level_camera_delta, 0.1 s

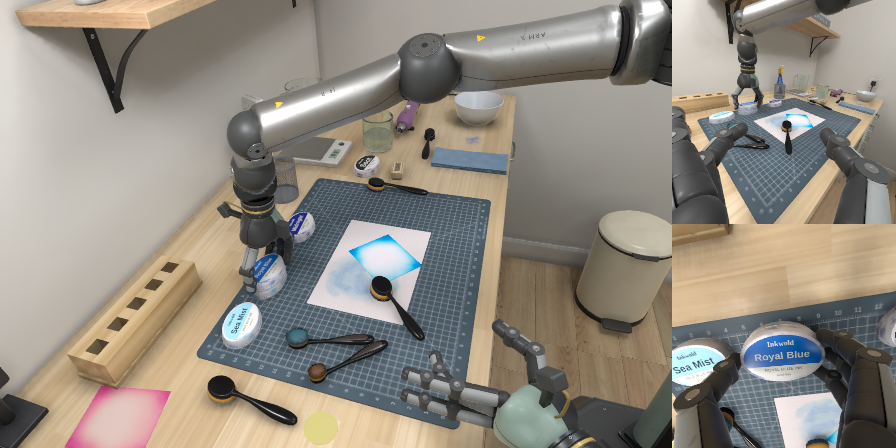R -180 610 668, -7 100 3, 41 0 91, 93, tips 0 -58 144, 23 44 147, 0 53 146, -23 40 147. L 143 491 369, -43 0 90, 90 0 43, 84, tips 0 51 145, 23 -103 129, 0 -50 147, -23 -102 129. Camera 1393, -4 61 79, 100 7 0

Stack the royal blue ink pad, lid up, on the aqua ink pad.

R500502500500500500503t500498500i500502500m500501500r500501500 L500500501500500500501t500500500i500501500m500500500r500500500
